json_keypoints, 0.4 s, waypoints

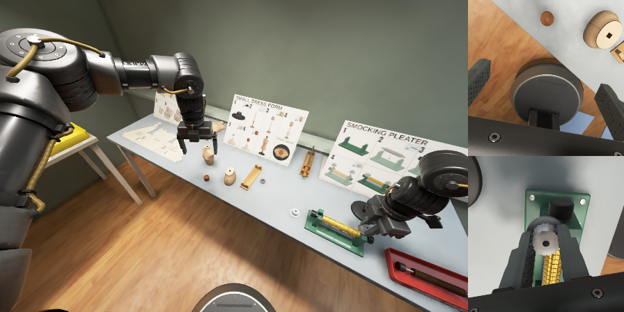R 353 -450 851, 0 1 -100, -98 20 0, 24. L 584 141 990, 0 0 -100, 0 -100 0, 110. Base. Camera 133 1 1397, 72 1 -69, 2 -100 0
{"right": {"points": [353.3, -450.2, 971.3, 375.0, -454.0, 851.3, 331.8, -445.3, 851.3]}, "left": {"points": [584.5, 141.3, 1109.6, 584.4, 76.2, 989.6, 584.4, 206.2, 989.6]}, "base": [0.0, 0.0, 0.000]}

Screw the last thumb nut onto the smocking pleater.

{"right": {"points": [353.3, -449.8, 971.1, 358.7, -458.3, 851.1, 348.3, -441.1, 851.1]}, "left": {"points": [584.4, 141.2, 1109.3, 584.4, 76.2, 989.3, 584.4, 206.2, 989.3]}, "base": [0.1, 0.0, 0.000]}
